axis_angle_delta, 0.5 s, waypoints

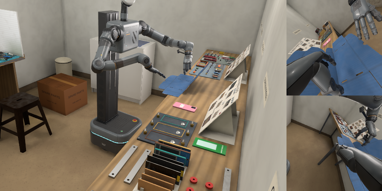R 404 -81 834, 1 2 -100, 46 89 2, 28, tips 58 103 74, 33 143 96, 6 153 102, -22 144 97. L 615 115 905, 18 1 -98, -29 96 -5, 44, tips 17 -5 124, 27 -88 125, 6 -44 75, -13 -40 67. Base. Camera 1229 -1763 1574, -43 80 -43, 86 50 7

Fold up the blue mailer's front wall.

right position: -2.0 -1.5 -8.2; rotation: 0.86 -0.40 0.31 17.4; gripper: 2.8; thumb: 0.0 0.1 0.0; index: 0.0 0.0 0.0; middle: 0.0 0.0 0.0; ring: 0.0 -0.1 0.0
left position: 1.0 -8.4 -5.0; rotation: 0.48 -0.33 -0.82 6.2; gripper: 4.6; thumb: 0.0 0.1 0.0; index: 0.0 -0.1 0.0; middle: 0.0 0.0 -0.1; ring: 0.0 0.0 0.0
base: 0.0 0.0 0.0
